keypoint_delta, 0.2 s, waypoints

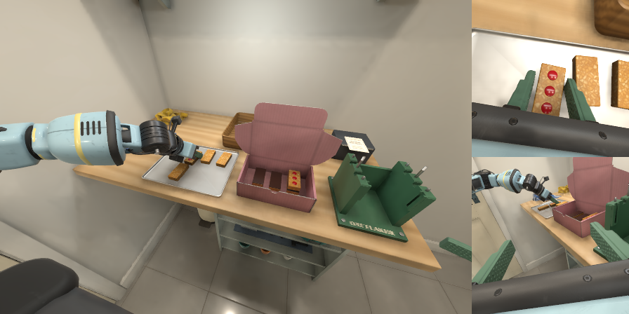R 295 259 53, -75 7 66, 66 -1 75, 110. L -163 381 483, 25 75 61, 93 0 -37, 43. Base. Head 17 39. Camera 403, 0 63 77, 100 0 0

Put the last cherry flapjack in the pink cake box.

L500500501 B500500500
